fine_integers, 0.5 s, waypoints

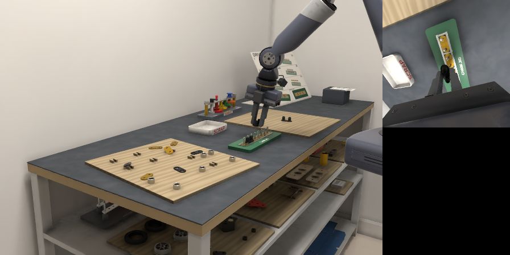R 470 204 72, 17 5 -98, -93 -33 -18, 19. Base. Camera -447 1120 381, 79 -55 -25, -57 -82 1
46992,20392,7151,-24497,17283,-1736,1933,0,0,0

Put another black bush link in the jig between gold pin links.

46076,21399,5990,-24460,17256,-1639,29,9,3,6
